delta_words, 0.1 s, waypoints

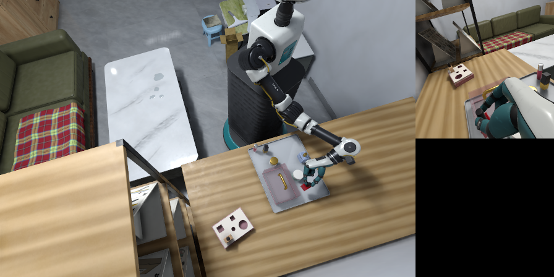R 358 991 232, -24 66 -71, -95 0 32, 4, tips 15 32 124, 16 57 125, 6 45 63, -10 43 56, -22 42 51. Base. Camera 1141, -9 90 43, 99 10 0

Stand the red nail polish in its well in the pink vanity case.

R left 30 up 40 near 10 tipaway 0 close 4t500508497i501491497m500500500r500501500l500500500 B500499500
